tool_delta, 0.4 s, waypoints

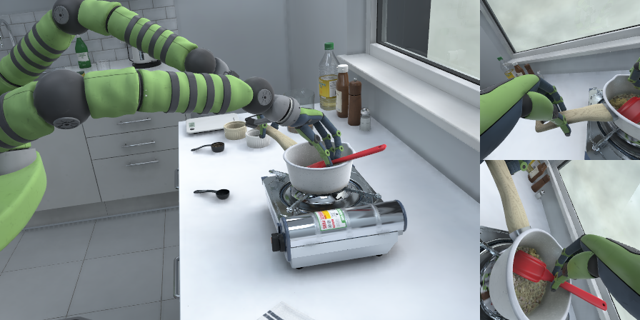R 168 457 984, 46 87 -18, 62 -17 76, 10, tips 15 27 147, 23 52 143, 5 53 144. L 31 435 1161, 28 95 -13, -77 13 -63, 28, tips 15 -19 147, 23 -62 143, 6 -63 143. Camera 642, -4 41 91, 100 10 0

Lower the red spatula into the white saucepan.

R500500500500500500490t500502500i500499500m500499500 L500500500500500500485t501491501i499506498m500504498
